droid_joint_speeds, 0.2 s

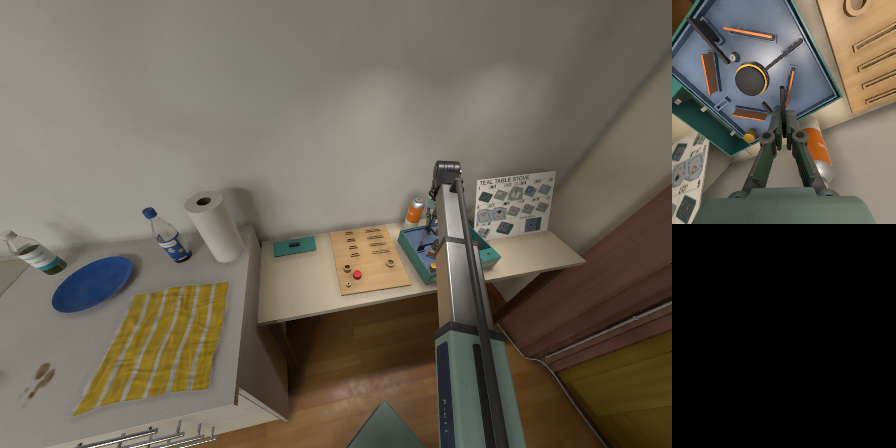R joints -35 97 184 184 -4 -98 5, 731 456 165, 3 -5 -100, -49 87 -6, 4. Torso joints 596. Base. Camera 10 230 789, 48 53 -70, 74 -67 0

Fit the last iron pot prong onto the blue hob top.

[0.31, 0.00, 0.016, 0.017, 0.10, -0.05, 1.17, 1.00, 0.000, 0.000, 0.000, 0.00]
